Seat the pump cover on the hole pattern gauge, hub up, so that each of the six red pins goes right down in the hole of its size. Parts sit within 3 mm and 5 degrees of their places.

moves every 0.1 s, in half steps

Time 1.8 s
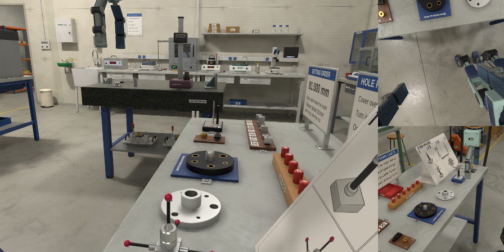C515 R450497427500600499496499400138e389412366

hold
B503502500
B511508500
B522517500
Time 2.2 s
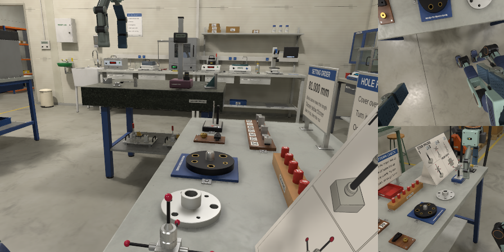C515 R452496429500600500496500400138e391412367

B532524500
B538528499
B540530499
B539530500
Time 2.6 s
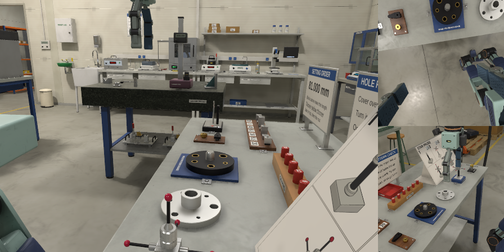C515 R470497441500600499495499400138e407412378

B535526500
B528521500
B518514499
B507506500
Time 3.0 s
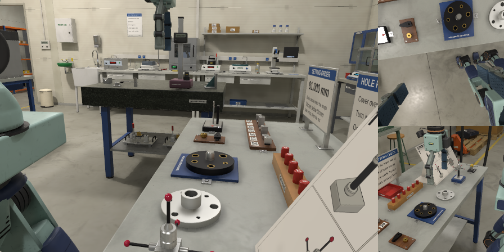C515 R481497449499600499495499400138e420412387

hold
hold
hold
hold
hold
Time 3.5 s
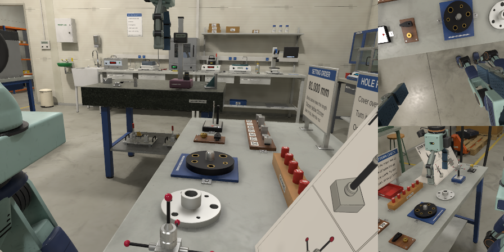C515 R480497448500600499495499400138e420412387

hold
R506508475500500500460
R512516445500500500460
R520522419500498500460
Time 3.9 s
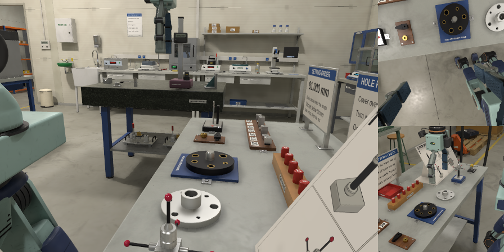C515 R482499440500600499496499400124e418411384

R523528403500498500460
R526530398500500500460
R525530396500500500460
R526530398499498498471
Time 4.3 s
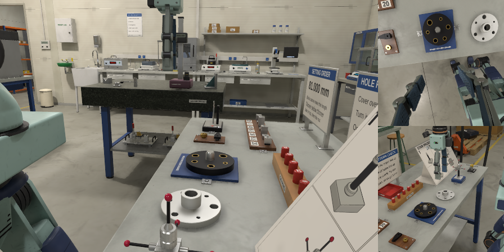C515 R488506418499600500497500400067e415410378

R525530396
R524530398
R525532400498498501500
R525536402
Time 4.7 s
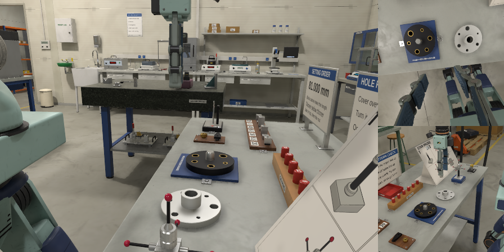C515 R493513396499600500498500400060e414409374

R522542405
R522550412
R520556417499498498500
R518562424
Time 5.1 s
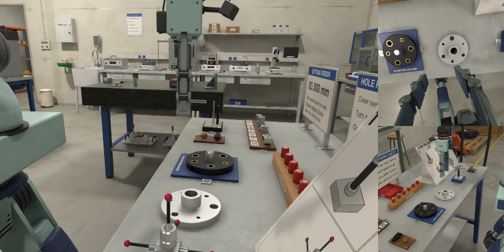C515 R498524377499600501499501400060e420410374

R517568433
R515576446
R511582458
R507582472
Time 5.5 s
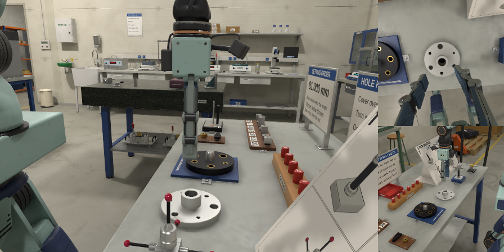C515 R500541366499600501499501400060e432413374

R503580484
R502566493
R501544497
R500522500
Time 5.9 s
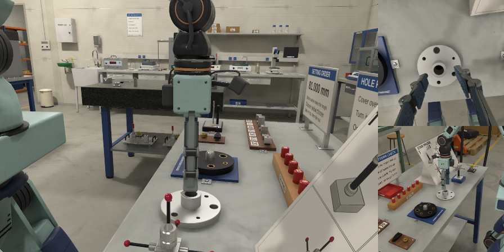C515 R501554365499600500499500400060e442418375

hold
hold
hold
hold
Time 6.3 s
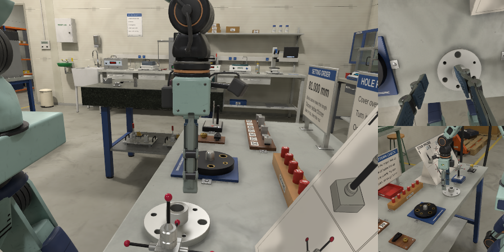C515 R501554365500600500499500400060e443418375

hold
R493500486500498500500
R485502469
R479502457500496500500
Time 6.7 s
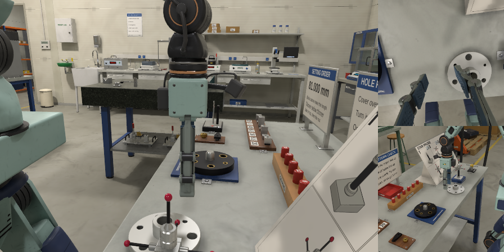C515 R499554361500600500500500400060e442418374

R476502455498496501500
R482504466
R490504478500498500500
R494502489
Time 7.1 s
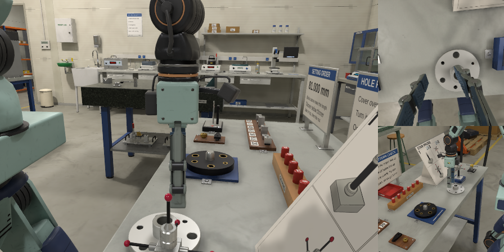C515 R495555354500600500503500400060e441417371

R497500497
R500500500
hold
R499500496
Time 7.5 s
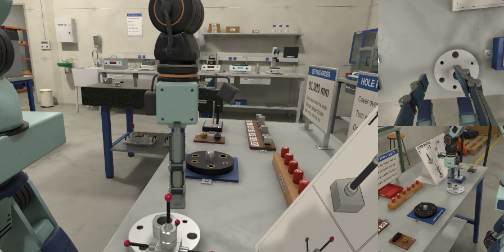C515 R495555354500600500503500400060e441417370

R488500479
R479500459
R477500453
R483500464
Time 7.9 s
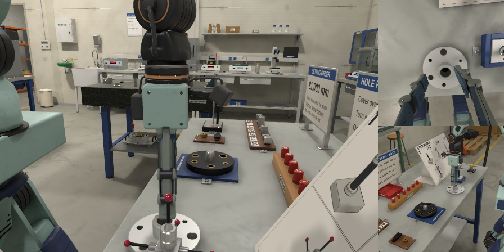C515 R491555346500600500503500400060e440416367

R489500481
hold
hold
hold
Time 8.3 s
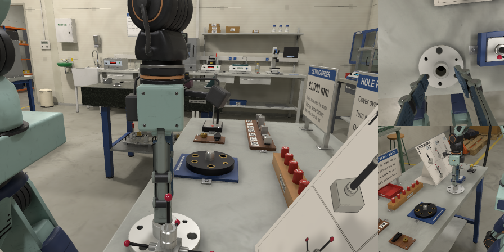C515 R490555344500600500503500400060e439416366

R502518499
R502534499
R500544500
R500544500499500498500
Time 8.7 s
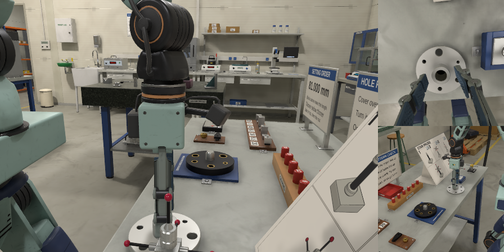C515 R490562344500600500503500400060e444419366

R500530500
R500516500
hold
hold
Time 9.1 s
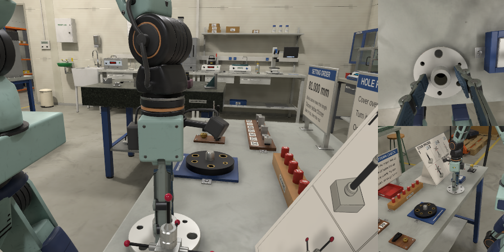C515 R490565344500600500503500400060e448421365

hold
R500500500500500500460
R500500500500500500460
R500500500500500500460
R500500500500500500460
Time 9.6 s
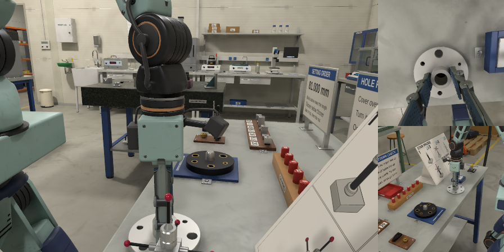C515 R490565344500600500503500400040e448421365

R500500500500500500460
hold
hold
hold
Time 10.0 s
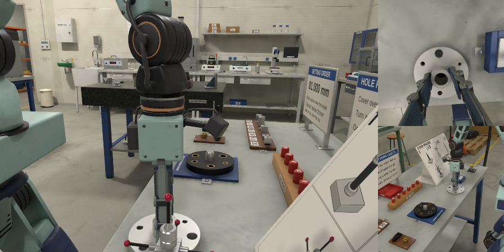C515 R490565344500600500503500400039e448421365

R500486500
R500460500
R504438511500496500500
R512428534500490500500
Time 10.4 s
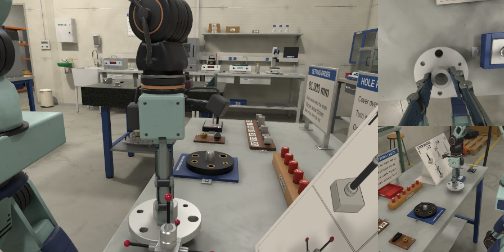C515 R491556346500600500505500400039e442417366

R520436559500484500500
R527454577500478500500
R532474591500474500500e495498534
R534488598500472500500
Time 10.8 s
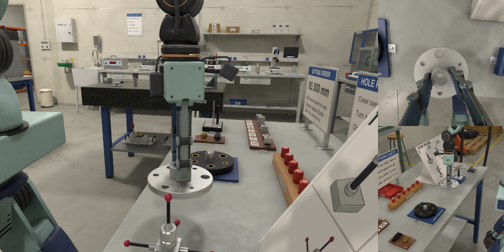C515 R497548364500600499522499402039e435415373

R532496599500472500500
R534496598502472499500
R535496600502472499500
R535498600502472499500
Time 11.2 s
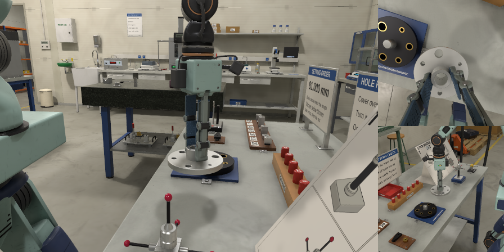C515 R505547385500600499542499409039e439417379

R533498601502470499500
R533498601500470500500
R534500596499472498500
R532502593501474497500
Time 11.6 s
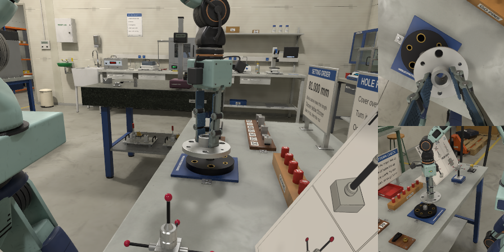C515 R512548407500600499561499421039e446421387

R526508574502480499500
R513518544502488499500
R507520519502494499500
hold
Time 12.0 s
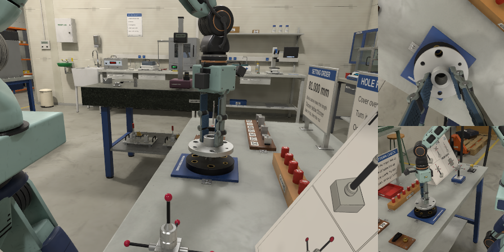C515 R515552415500600500567500426039e451425391

R500500500
hold
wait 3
R497496499
hold
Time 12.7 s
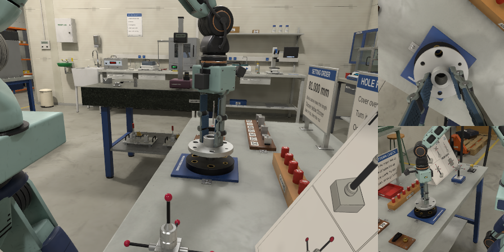C515 R515551415500600500567500426039e451425391

hold
hold
R501500502
R500502506
R501504508500502500500
